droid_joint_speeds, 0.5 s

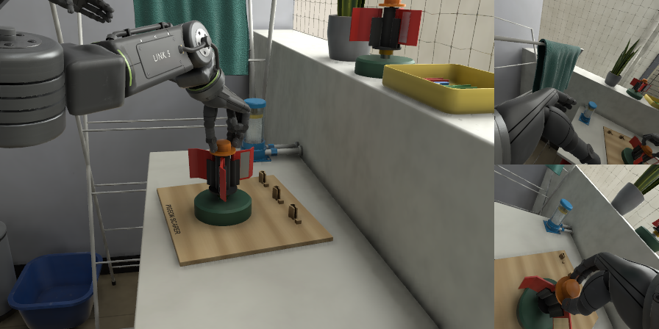R joints 78 45 -79 93 66 -58 27, 605 -155 1001, 0 0 -100, 90 43 0, 33, tips 12 15 105, 20 61 106, 5 61 106, -8 34 55, -18 32 50. L joints -11 71 40 138 80 -62 91, 431 266 1209, 36 -78 -51, -90 -44 5, 81, tips 13 10 103, 18 -89 104, 3 -89 105, -11 -90 102, -24 -88 86. Torso joints 757. Base. Camera 354 -866 1257, 36 86 -37, 92 -38 1

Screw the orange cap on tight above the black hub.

[0.00, 0.00, 0.00, 0.01, -0.02, -0.01, 0.04, 0.89, 0.003, 0.031, -0.007, -0.002, -0.020, -0.003, 0.000, -0.018, -0.005, 0.000, 0.000, -0.002, 0.002, 0.002, -0.001, 0.00, 0.00, 0.00, 0.00, 0.00, 0.00, 0.00, 0.00, 0.000, 0.000, 0.000, 0.000, 0.000, 0.000, 0.000, 0.000, 0.000, 0.000, 0.000, 0.000, 0.000, 0.000, 0.000, 0.000, 0.000, 0.000, 0.000]
